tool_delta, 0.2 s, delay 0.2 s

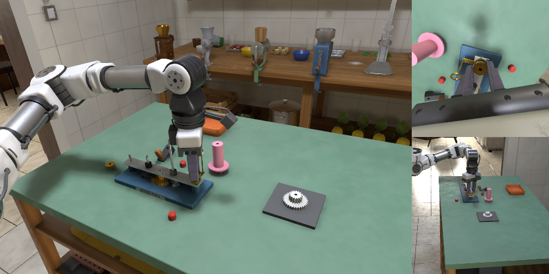R -49 387 559, 0 100 1, -2 1 -100, 27. Base. Camera 458, -3 47 88, 100 6 0

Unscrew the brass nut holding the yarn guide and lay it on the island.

R500501500500500440473 B500500500
